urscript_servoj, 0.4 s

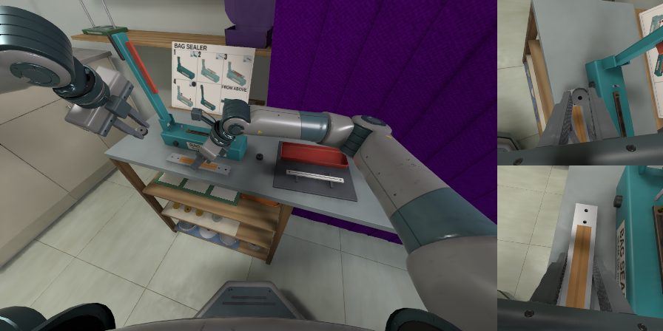R joints 81 12 -81 108 -111 64 23, 546 190 21, 17 59 -79, 96 -28 -1, 41. L joints 115 63 -89 136 -98 94 -35, 528 317 169, 52 9 -85, 83 -31 47, 26. Torso joints 544. Base. Camera 135 3 449, 68 1 -74, 1 -100 0
servoj([1.4051, 0.2122, -1.4096, 1.8831, -1.9349, 1.1166, 0.4029]) # right
rq_move(172) # right
servoj([2.0042, 1.0915, -1.5602, 2.3728, -1.7033, 1.6345, -0.6026]) # left
rq_move(204) # left
set_torso([0.544])
set_base([0.000, 0.000, 0.0000])

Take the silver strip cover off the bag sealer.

servoj([1.4004, 0.2133, -1.4170, 1.8859, -1.9500, 1.1119, 0.4049]) # right
rq_move(145) # right
rq_move(255) # left
set_base([0.000, 0.000, 0.0001])
